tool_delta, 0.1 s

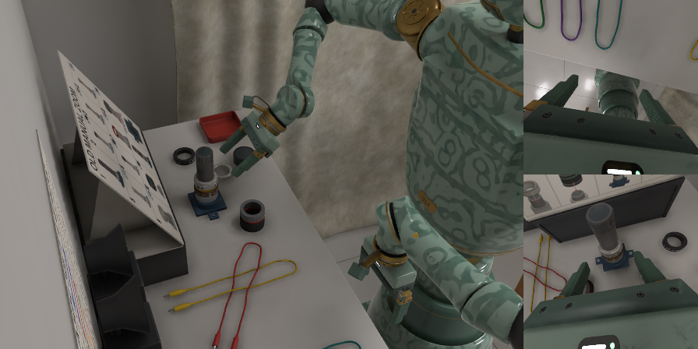R -54 949 1073, -71 64 -27, -36 0 93, 80. L 252 956 693, 0 100 0, -40 0 92, 110. Base. Camera 1874, 1 68 73, 100 -2 0

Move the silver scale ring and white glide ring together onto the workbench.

R504500517 L500500500 B500500500
